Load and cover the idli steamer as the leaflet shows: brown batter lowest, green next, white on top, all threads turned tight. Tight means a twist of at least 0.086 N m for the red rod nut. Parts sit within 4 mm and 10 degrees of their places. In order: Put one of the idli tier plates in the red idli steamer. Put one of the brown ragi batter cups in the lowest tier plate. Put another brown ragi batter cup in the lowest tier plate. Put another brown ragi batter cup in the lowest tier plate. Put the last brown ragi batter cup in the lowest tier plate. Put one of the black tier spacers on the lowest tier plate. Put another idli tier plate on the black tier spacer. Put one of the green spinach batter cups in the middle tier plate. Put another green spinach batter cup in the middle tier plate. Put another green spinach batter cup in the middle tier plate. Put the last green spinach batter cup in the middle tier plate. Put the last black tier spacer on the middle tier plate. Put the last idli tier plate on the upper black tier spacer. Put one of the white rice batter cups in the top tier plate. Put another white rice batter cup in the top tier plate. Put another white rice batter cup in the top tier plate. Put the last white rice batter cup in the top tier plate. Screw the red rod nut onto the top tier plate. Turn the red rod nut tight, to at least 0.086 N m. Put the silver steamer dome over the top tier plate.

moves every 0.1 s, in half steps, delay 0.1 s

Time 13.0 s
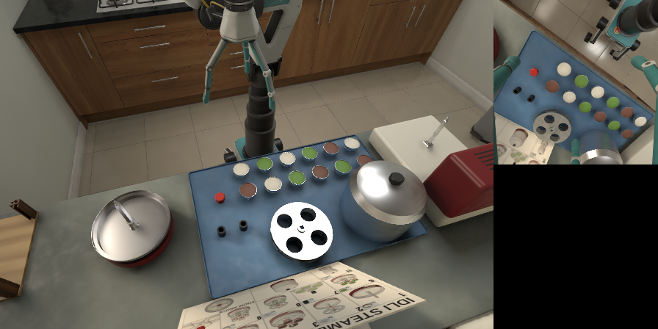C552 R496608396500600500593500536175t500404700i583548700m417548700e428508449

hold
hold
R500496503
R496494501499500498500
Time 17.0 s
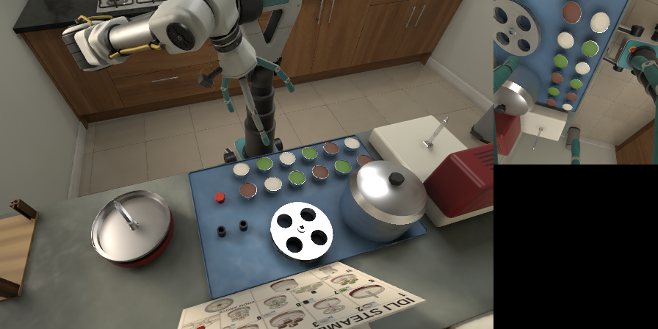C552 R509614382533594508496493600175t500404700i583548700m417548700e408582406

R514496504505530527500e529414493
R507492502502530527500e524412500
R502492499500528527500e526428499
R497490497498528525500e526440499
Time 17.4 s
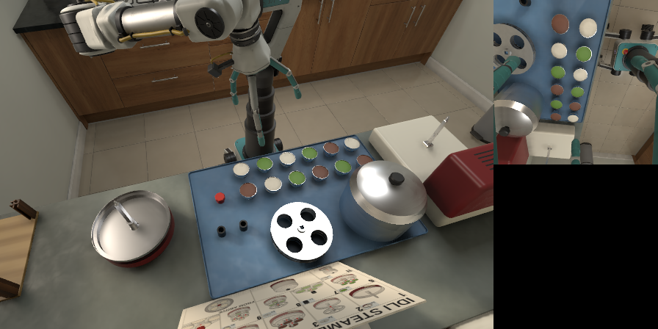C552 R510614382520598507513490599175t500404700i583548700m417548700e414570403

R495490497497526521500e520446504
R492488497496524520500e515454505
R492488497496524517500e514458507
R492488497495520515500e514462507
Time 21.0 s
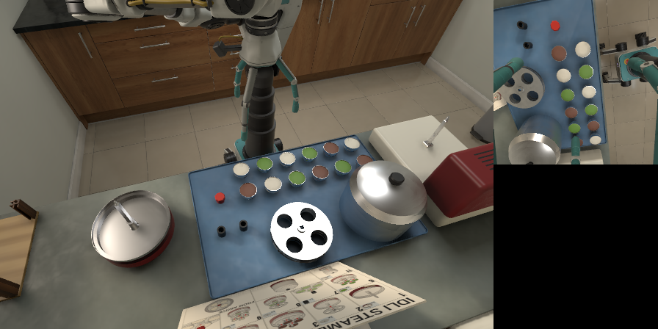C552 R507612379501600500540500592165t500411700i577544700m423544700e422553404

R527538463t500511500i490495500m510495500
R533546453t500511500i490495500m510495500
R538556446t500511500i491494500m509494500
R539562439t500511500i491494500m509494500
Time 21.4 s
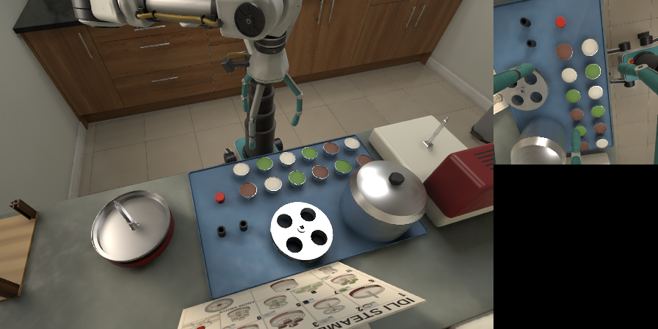C552 R510619372499600500540500591135t500426700i564537700m436537700e427554401

R541566438t500511500i491494500m509494500e543520470
R542566436t500511500i490495500m510495500e546522470
R542566436t500511500i490495500m510495500e547520472
R542566436t500511500i490494500m510494500e549528471
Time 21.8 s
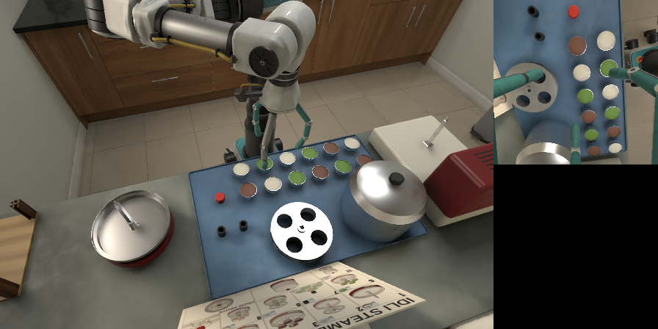C552 R517629362499600501541500591107t500441700i552530700m448530700e434557396

R541568435t500512500i490494500m510494500e553532470
R542568436t500512499i490494500m510494500e554532471
R542566436t500512488i490494491m510494491e556534473
R542566436t500512476i490494481m510494481
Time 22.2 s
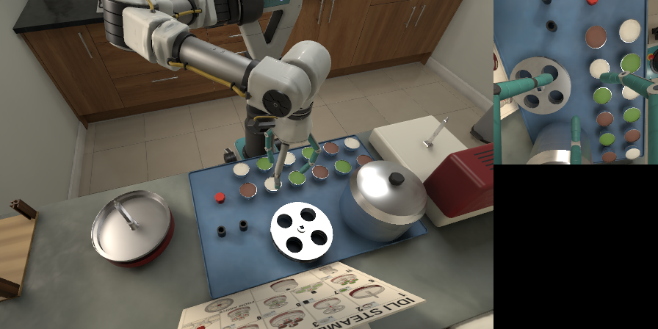C552 R523640351499600501541500591076t500457699i539523699m461523699e443561391

R541568438t500512471i490494470m510494470
R541570438t500511481i491495477m509495477
R538574440t500502496i497498495m503498495
R536574444t500505496i493496499m507496499
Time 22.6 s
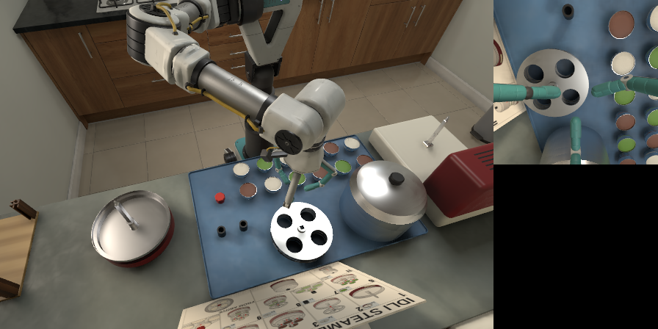C552 R530651341499600501540500591043t500473668i525514669m475514669e453567387

R533576450t500503499i498499498m502499498
R530574458t500501498i500500495m500500495
R523568469t500500501i500500498m500500498
R516558478
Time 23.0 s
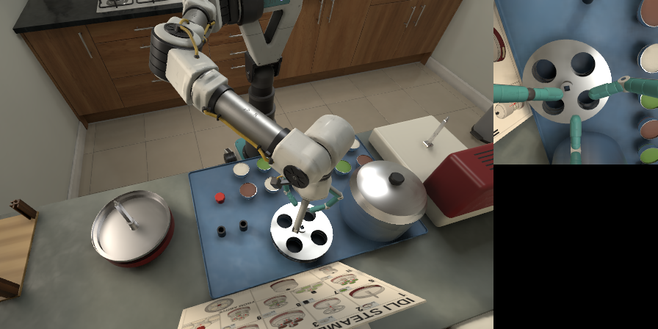C552 R535664332499600501540500591039t500475667i523513668m477513668e463574384

R509544489
R505532496
R504518499
hold
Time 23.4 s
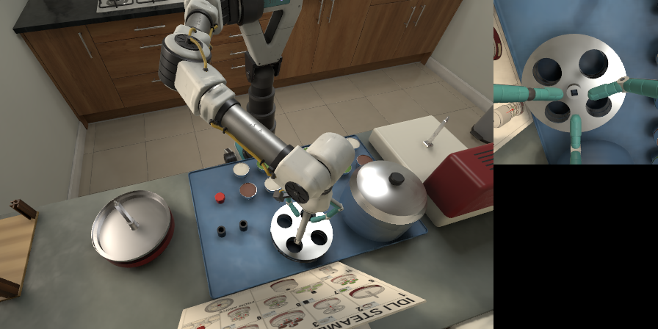C552 R536671330499600500540500591036t500475668i521512668m479512668e467579383

hold
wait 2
R500506503
R500516503
R501530502
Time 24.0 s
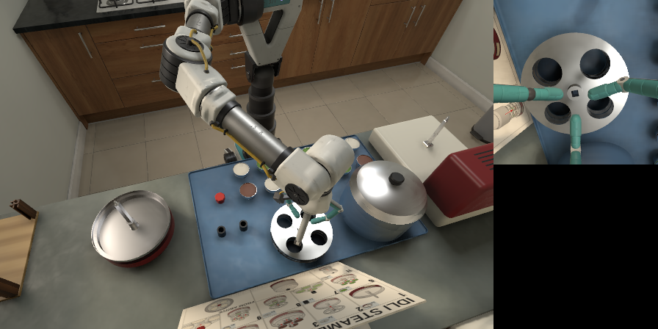C552 R536672330499600500540500591036t500475668i521512668m479512668e467580383

R501540502t500503500i498499500m502499500
R501540502t500503499i497498499m503498499
R500532503t500502500i498499500m502499500
R500518503
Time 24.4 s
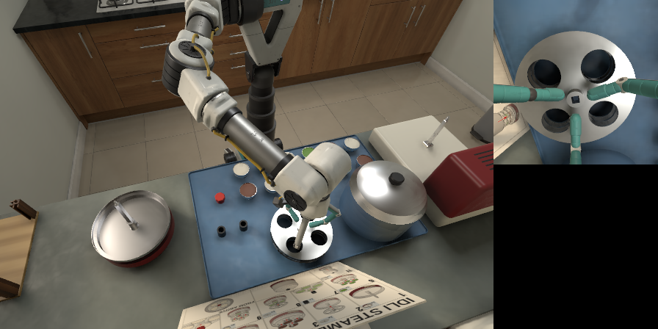C552 R536678330499600500540500591032t500478668i519511667m481511667e468583382

hold
hold
Rt500503500i498499500m502499500
Rt500505500i496498500m504498500
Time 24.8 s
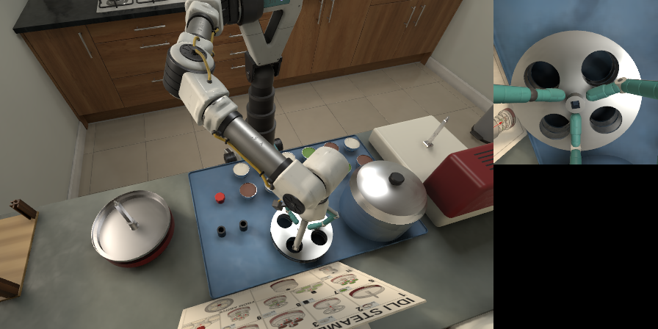C552 R536680330499600500540500591031t500478667i519511667m481511667e468585382

Rt500501500i496498500
Rt500498500i496498500m504498500
Ri496497500m504498500
Ri500499500m504498500
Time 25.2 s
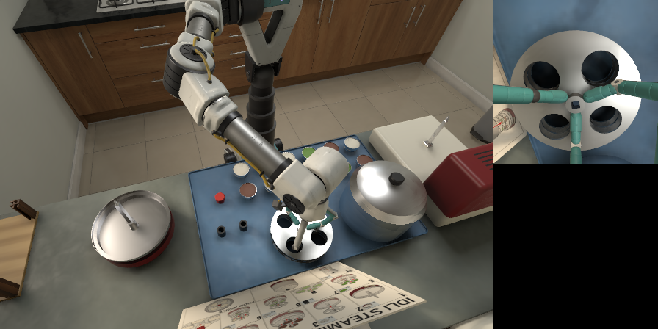C552 R536680330499600500540500591023t500481667i515509667m485509667e468585382

Rt500503499i497498498m503498498
Rt500507497i492496495m507496495
Rt500510495i488494493m510494493
Rt500508496
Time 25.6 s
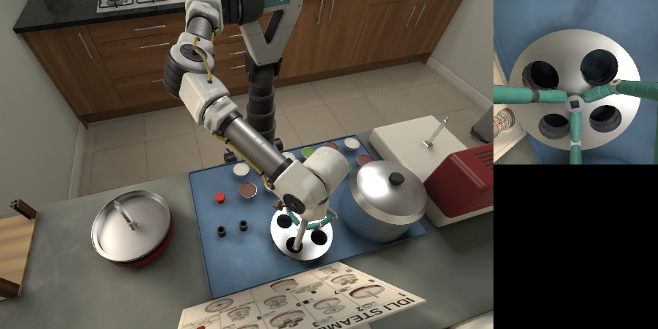C552 R536681330499600500540500591020t500482666i514507667m487507667e468585382

hold
Rt500507497
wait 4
R500498500
hold
hold
hold
R498484501
R498470501
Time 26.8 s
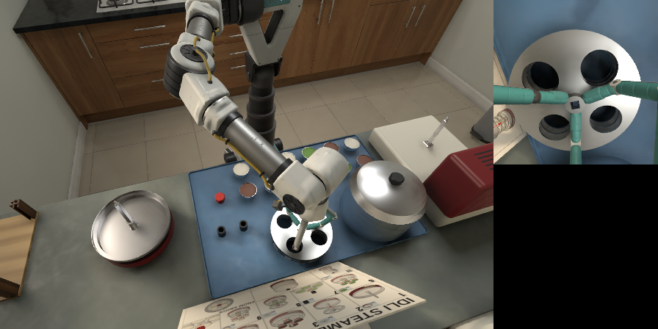C552 R536681330499600500540500591019t500483665i513508666m487508666e468585382

R496452501
R489436502m511495494
R469422504500502500500
R443412505500504500500
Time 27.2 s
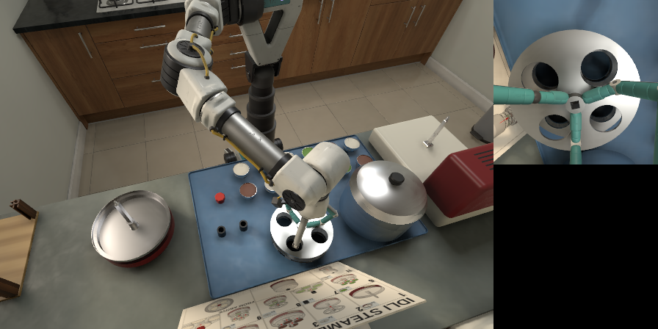C552 R535675329499600500541500591019t500484665i513507667m487508666e466582383

R413412504500506500500e418454516
R392420507502506499500e401456520
R376430507502506499500
R369440508502506499500
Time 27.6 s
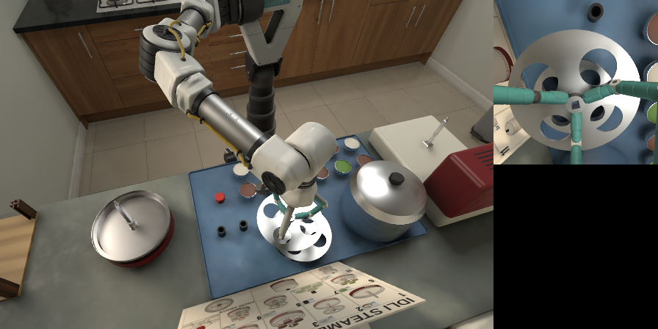C552 R524662329500600499543501590018t500484665i514507667m487508666e455574385

R365446507500506500500
R365450507501506502500i488495494
R362456506501506502500
R362458506501506502500
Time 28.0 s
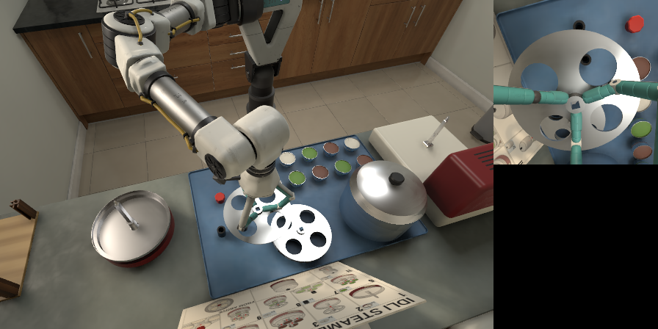C552 R503654330501600500546500589018t500484665i514507667m487508666e437571391

R361462508501506502500
R361462508
R361464508501506502500e422504550
R361466508e424506553
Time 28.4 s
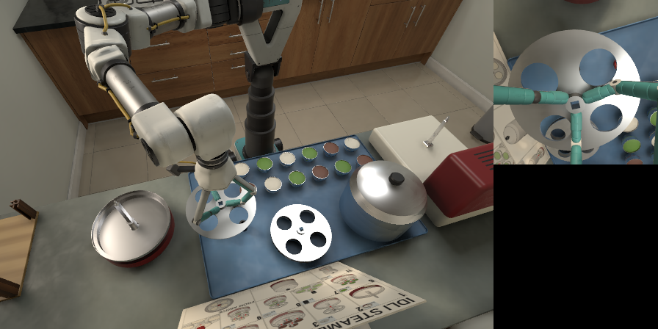C552 R480648331500600500549500587018t500484665i514507667m487508666e421571398

R359466506500506500500e428504555
R358468508498506501500
R358470508498506501500
R358474508501506502500
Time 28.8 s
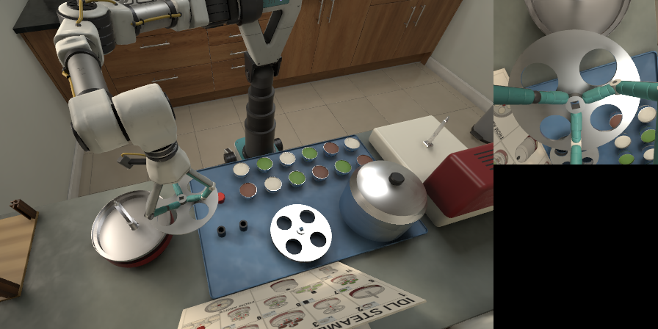C552 R458643331501600500551500586018t500484665i514507667m487508666e409571407

R358480508501506502500
R359486506501506502500
R371496507500506503500
R388506505500506503500i488496493
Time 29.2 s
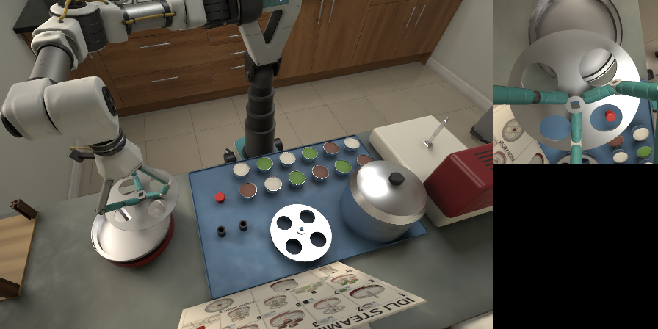C552 R435640332501600500554499584018t500484665i514507667m487508666e401574415

R420518506
R450524507500504500500
R476518505
R491508505498502501500t500505498
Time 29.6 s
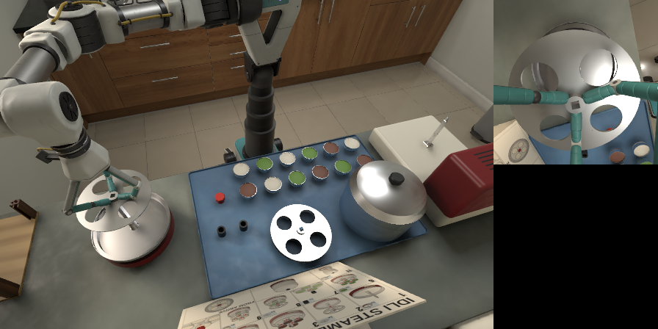C552 R420643332500600500556500583019t500484665i513508667m487508666e397577419

hold
hold
hold
hold
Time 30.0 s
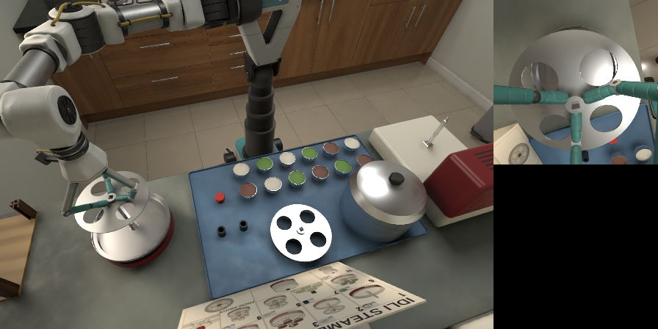C552 R419644333500600500557500582019t500483665i513508666m487508666e396578420

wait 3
R503496503
hold
hold
R504496505500502500500
R502498506500504500500
R502502506500506500500
R502504506500506500500
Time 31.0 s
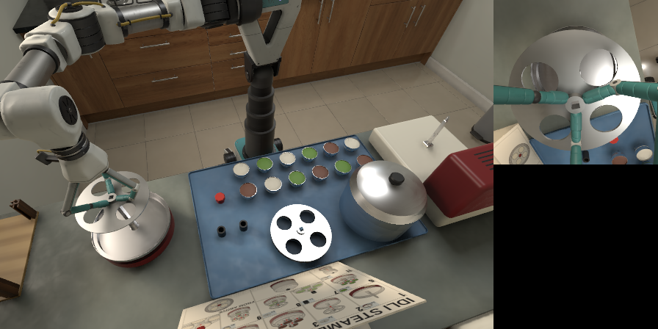C552 R419644333500600500558500582019t500483665i513508666m487508666e396578420

R501508504
R501508504
R501510504
R501510504
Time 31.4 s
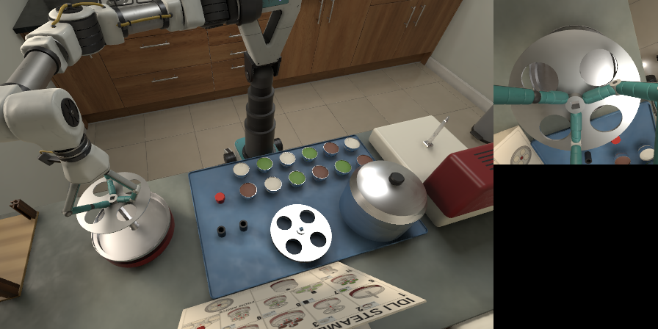C552 R419646333500600500560500580019t500483665i513508666m487508666e396578420

R503510503
R503510503
R503508503
R501508504
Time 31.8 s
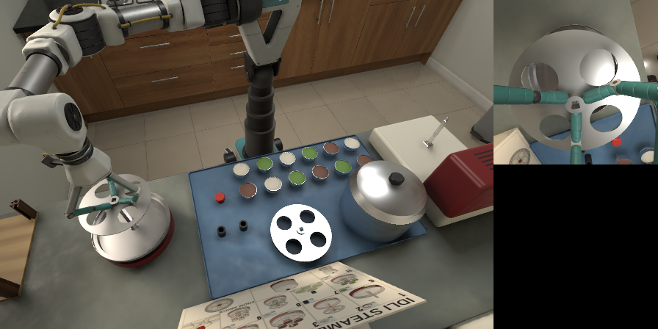C552 R419648333500600500560500580019t500483665i513508666m487508666e396579420

R501510504
R501510504
R503508503
hold
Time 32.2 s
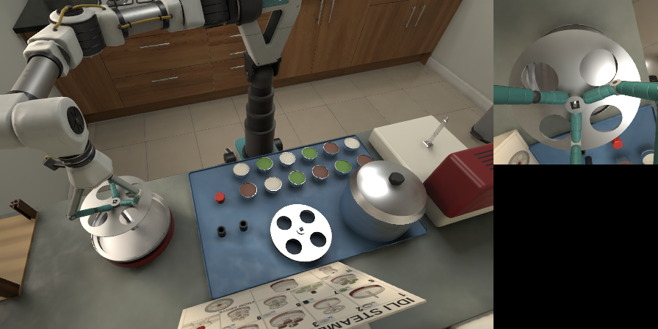C552 R419650333500600500560500580019t500483665i513508666m487508666e396579420

R503498503i487496493m512496494
hold
hold
R503506503
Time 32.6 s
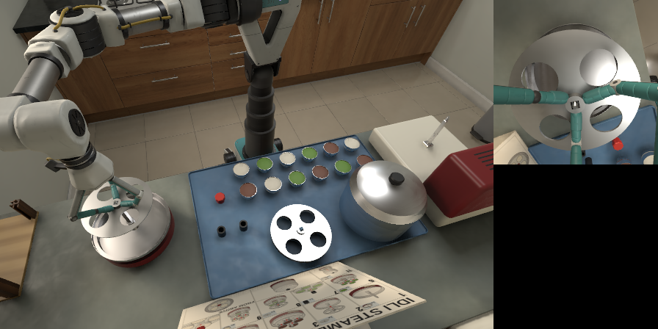C552 R419651333500600500560500580019t500483665i513508666m488508666e396580420

R503520503
R503540503
R503556503e503510497
R501566504e503510495
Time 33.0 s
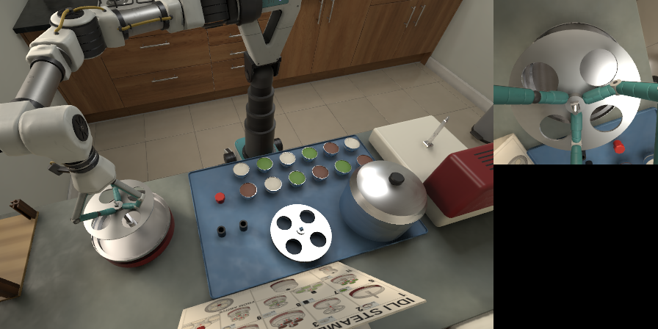C552 R419655333500600500560500580019t500483665i513508666m488508666e396580420

R503570503
R503566503
R503562503
R503546503
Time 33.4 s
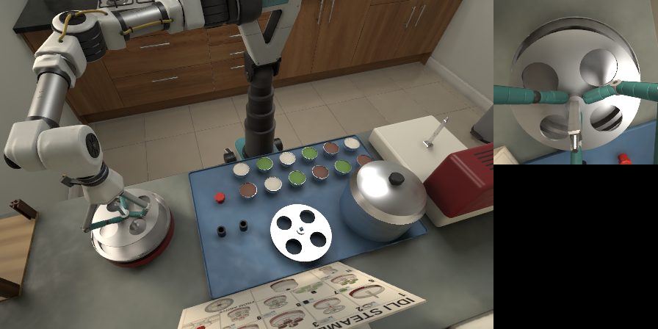C552 R419667333500600500560500580019t500483665i513508666m488508666e396582419

R501532504
R501518504
hold
hold
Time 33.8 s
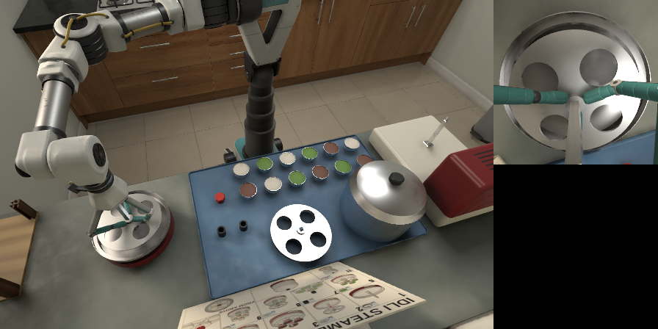C552 R419672333500600500560500580019t500483665i513508666m488508666e396584419

hold
Rt500504499i490497495m509496496
Rt500501500i496499499m503499499
Rt500499500i500500501m499500500
R503498503t500499500i501501500m499501500
Rt500498500i502501500m499501500
Rt500498500i502502500m498501500
Rt500494500i506504500m494504500
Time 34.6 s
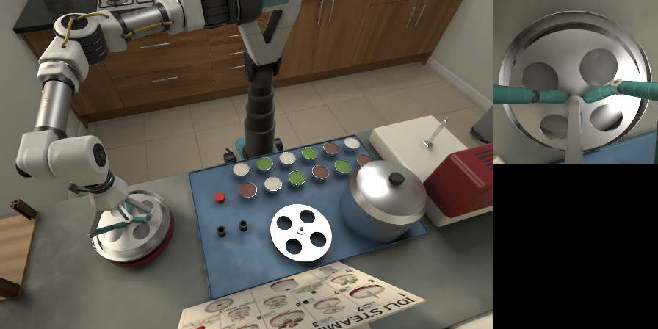C552 R419672333500600500560500580022t500482666i515509667m486509667e396584419

Rt500493501i507504500m492504500
Rt500492502i507503501m492504501
Rt500494502i505502501m494502501
R501496504t500498502i502501501m498500501
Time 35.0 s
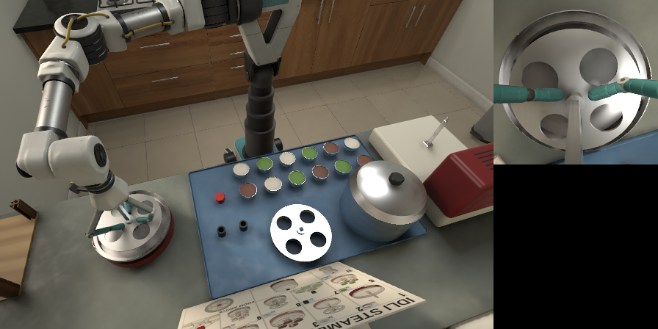C552 R419672333500600500560500580037t500475666i521513667m479513667e396584419

R500486503t500503500i496498499m504497499
R500470503t500508497i491495496m510495496
R500440503t500510495i487493494m513493494
R501410504t500499502i502501502m498501502
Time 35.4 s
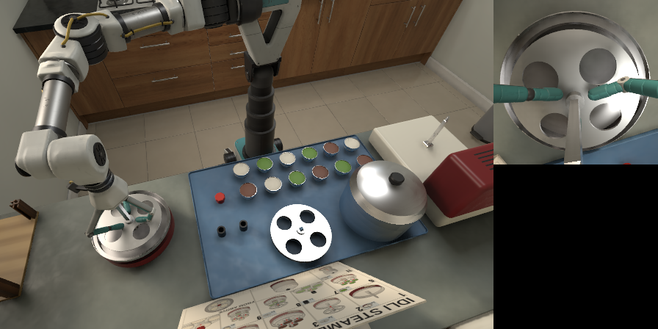C552 R419671333500600500560500580032t500477666i519511666m481511666e396583419

R504384505
R504368505
R503366503t500498500m497502501e509466495
R501376504e510464494
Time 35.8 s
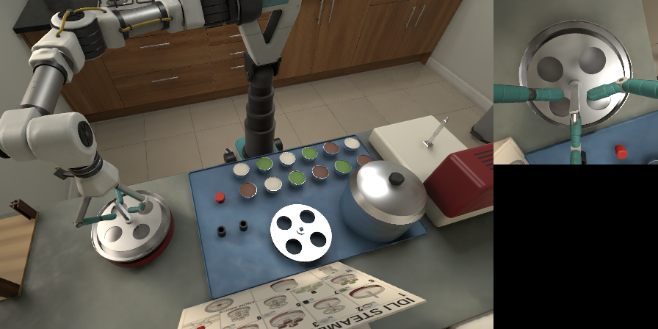C552 R419656333500600500560500580034t500476668i520512668m480511667e395581420

R501400504
R501426504
R501456504
hold
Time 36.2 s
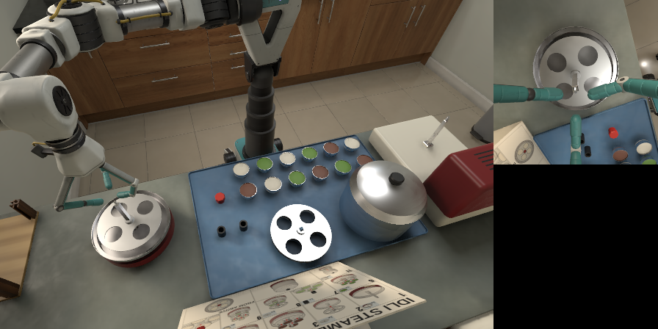C552 R419639333500600500560500580036t500475667i521512668m479512668e396576420

hold
hold
hold
Rt500500501
Rt500493509i507504510m493504510
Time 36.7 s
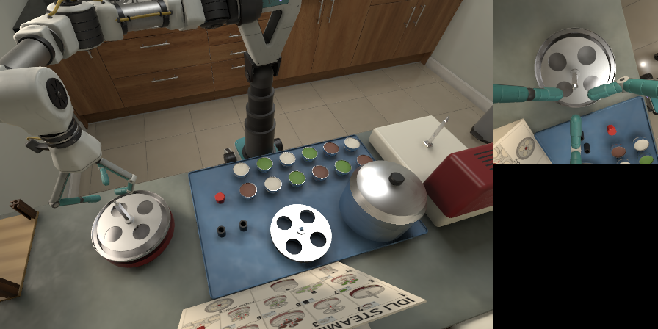C552 R419636333500600500560500580036t500475667i521512668m479512668e397575419

Rt500469526i526515526m474515526
Rt500445530i547527530m453527530
Rt500446520i551530519m449529519
Rt500469506i533519505
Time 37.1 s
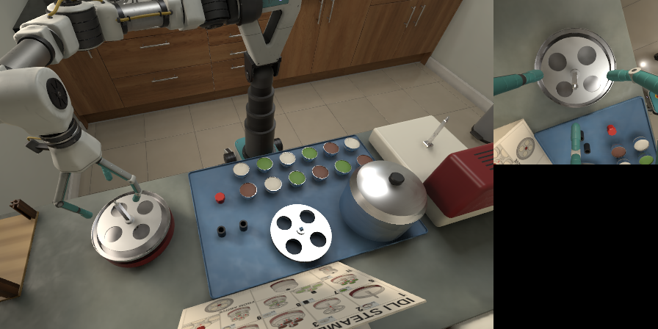C552 R419636333500600500560500580128t500429698i560535698m440535698e397575419

Rt500489500i514508499m486508499
Rt500493499
hold
R504496505t500502499i497498500m503499500
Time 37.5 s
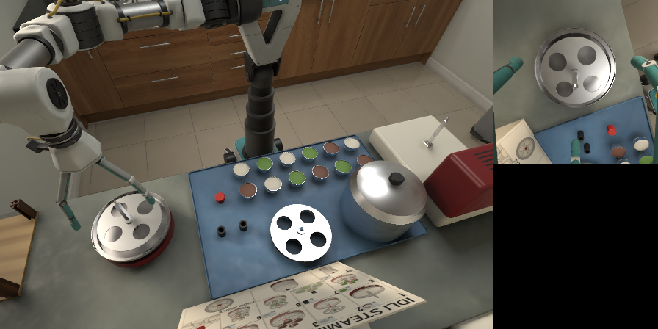C552 R419636333500600500560500580175t500406700i583548699m417548699e397575419

R514500507t500511500i492495500m508496500
R527504513t500512500i489494500m511494500
R551512522t500512500i490494500m510494500
R575518530t500511500i490494500m510494500
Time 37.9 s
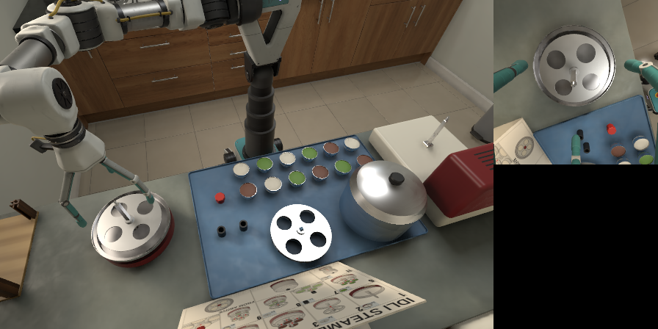C552 R421637334500600500560500580155t500417700i573542700m427543699e397575419

R598526539t500511500i490494500m510494500
R616530547499498498500t500511500i490494500m510494500
R627534551t500511500i490494500m510494500
R631536553500498497500t500511500i490494500m511494500e514500482
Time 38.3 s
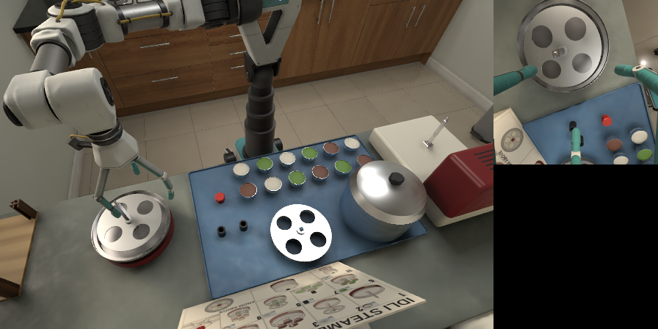C552 R436642339499600499559501580125t500432700i560534700m440535699e397576419

R632536554502498499500t500511500i490494500m511494500e520494477
R632536554502498499500t500511500i489494500m511494500e526490472
R632538554t500512500i489494500m510494500e530490468
R632538554502498499500t500512500i489494500m510494500
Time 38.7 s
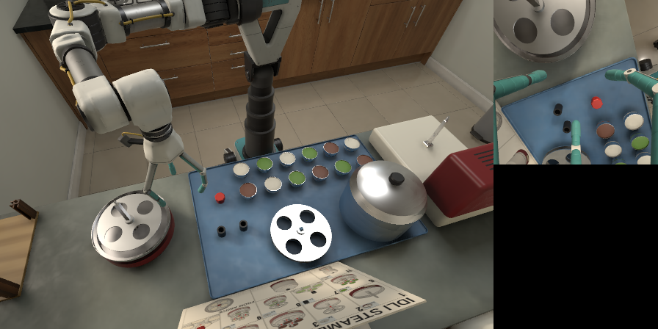C552 R457648347499600500559501581095t500447700i547527699m453527699e399575416

R630540554t500512500i490494500m510494500
R631540553t500503500i496498500m504498500
R628544552500498497500t500508499i489494499m511494499
R627546551t500503500i497498500m503498500e557494453
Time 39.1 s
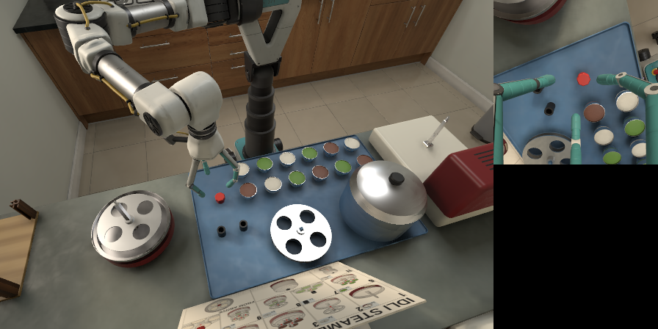C552 R477654355499600500558500581072t500458700i536521699m463522699e406574409

R614550549499498498500t500506499i494497499m506496499e558498454
R599550541499498498500t500499500i503501500m498501500e557500458
R572546530e540506470
R547538520m498501501e530506479
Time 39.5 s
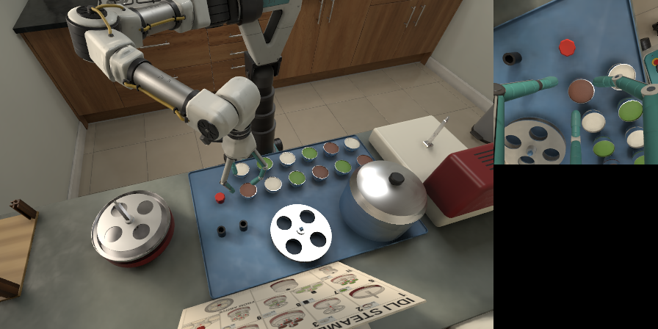C552 R495663361499600500557501582061t500463699i532518699m468519699e417572401

R523524511e515508490
hold
hold
hold
